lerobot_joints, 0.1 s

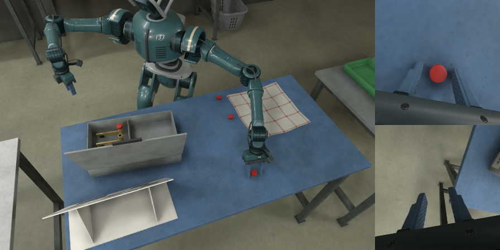R joints 105 56 -97 101 -81 94 -112, 456 -280 169, -1 0 -100, 39 92 0, 37. L joints 68 77 -82 59 -93 57 17, 462 680 15, 29 19 -94, 56 -83 0, 48. Torso joints 353. Base. Camera 1134 599 1075, -59 -22 -77, -37 93 2
{"right_j1.pos": 104.6, "right_j2.pos": 56.4, "right_j3.pos": -96.6, "right_j4.pos": 101.4, "right_j5.pos": -80.6, "right_j6.pos": 94.2, "right_j7.pos": -112.2, "right_grip.pos": 33, "left_j1.pos": 68.2, "left_j2.pos": 77.1, "left_j3.pos": -81.6, "left_j4.pos": 58.8, "left_j5.pos": -93.2, "left_j6.pos": 57.1, "left_j7.pos": 17.4, "left_grip.pos": 43, "t1.pos": 353.4, "forward.pos": 0.0, "left.pos": 0.0, "turn_left.pos": 0.0}

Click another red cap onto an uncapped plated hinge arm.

{"right_j1.pos": 104.6, "right_j2.pos": 56.3, "right_j3.pos": -96.6, "right_j4.pos": 101.3, "right_j5.pos": -80.5, "right_j6.pos": 94.2, "right_j7.pos": -112.2, "right_grip.pos": 33, "left_j1.pos": 68.1, "left_j2.pos": 77.1, "left_j3.pos": -81.7, "left_j4.pos": 58.7, "left_j5.pos": -93.1, "left_j6.pos": 56.8, "left_j7.pos": 17.4, "left_grip.pos": 7, "t1.pos": 353.1, "forward.pos": 0.0, "left.pos": -0.1, "turn_left.pos": 0.0}
